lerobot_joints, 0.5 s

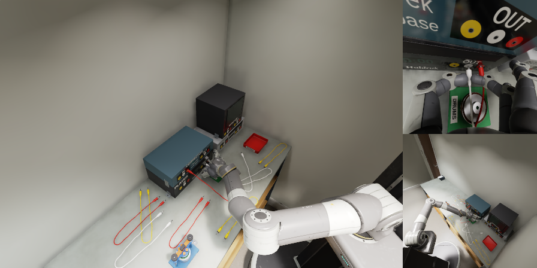R joints -4 88 -62 106 144 29 -15, 472 -562 46, 20 -75 -63, -80 -50 34, 4, tips 0 -16 158, 30 94 176, 0 12 161, -30 94 176. Torso joints 819. Base. Camera 671 211 1017, -15 -73 -67, -98 20 -1
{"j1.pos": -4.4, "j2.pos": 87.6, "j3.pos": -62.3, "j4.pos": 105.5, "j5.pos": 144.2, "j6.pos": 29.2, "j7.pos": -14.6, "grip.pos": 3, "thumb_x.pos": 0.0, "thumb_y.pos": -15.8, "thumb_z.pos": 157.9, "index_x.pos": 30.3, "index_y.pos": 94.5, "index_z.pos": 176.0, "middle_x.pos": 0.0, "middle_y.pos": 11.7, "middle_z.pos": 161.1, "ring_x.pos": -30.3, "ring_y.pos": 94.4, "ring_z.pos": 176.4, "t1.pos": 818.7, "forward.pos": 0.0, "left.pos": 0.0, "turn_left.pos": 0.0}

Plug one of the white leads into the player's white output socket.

{"j1.pos": -3.0, "j2.pos": 87.2, "j3.pos": -62.0, "j4.pos": 103.2, "j5.pos": 143.4, "j6.pos": 27.4, "j7.pos": -13.8, "grip.pos": 0, "thumb_x.pos": 0.0, "thumb_y.pos": 6.2, "thumb_z.pos": 142.9, "index_x.pos": 30.3, "index_y.pos": 94.6, "index_z.pos": 175.9, "middle_x.pos": 0.0, "middle_y.pos": -22.3, "middle_z.pos": 133.1, "ring_x.pos": -30.3, "ring_y.pos": 93.5, "ring_z.pos": 176.2, "t1.pos": 818.7, "forward.pos": 0.0, "left.pos": 0.0, "turn_left.pos": 0.0}
